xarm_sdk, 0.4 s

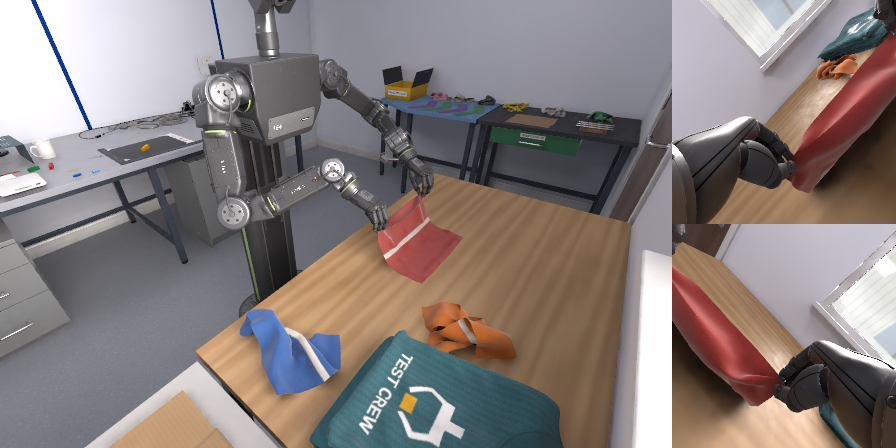R 477 -28 913, 24 4 -97, 95 17 25, 0, tips 14 37 102, 17 48 105, 3 49 105, -11 44 103, -23 45 92. L 477 231 913, 24 -4 -97, -95 21 -25, 0, tips 15 -36 102, 18 -49 105, 3 -48 105, -10 -43 102, -23 -45 91. Base. Camera 886 -680 1412, -55 63 -54, 76 64 -3
right.set_servo_cartesian([477.4, -27.5, 913.2, 165.8, 0.1, 100.4])
right.set_gripper_position(0)
right.move_thumb(14.2, 37.1, 102.2)
right.move_index(16.8, 48.4, 105.4)
right.move_middle(2.9, 49.1, 104.8)
right.move_ring(-10.9, 43.5, 102.5)
right.move_little(-23.2, 45.1, 91.5)
left.set_servo_cartesian([476.9, 230.6, 912.6, -165.6, 0.6, -102.2])
left.set_gripper_position(0)
left.move_thumb(14.6, -36.2, 102.5)
left.move_index(17.6, -49.1, 105.1)
left.move_middle(3.3, -47.8, 104.7)
left.move_ring(-10.4, -43.3, 102.4)
left.move_little(-23.2, -45.3, 91.5)
base.move(0.0, 0.0, 0.0)

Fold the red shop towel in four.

right.set_servo_cartesian([476.1, -26.3, 905.7, 165.9, 0.1, 100.4])
right.move_thumb(14.8, 47.2, 97.6)
right.move_index(16.6, 39.1, 101.9)
right.move_middle(3.3, 44.5, 102.9)
right.move_little(-23.2, 45.0, 91.5)
left.set_servo_cartesian([475.4, 231.9, 905.2, -165.8, 0.6, -102.2])
left.move_thumb(14.3, -47.1, 97.9)
left.move_index(17.0, -39.9, 101.8)
left.move_middle(3.7, -43.3, 102.8)
left.move_ring(-10.4, -43.5, 102.4)
base.move(0.1, -0.1, 0.0)
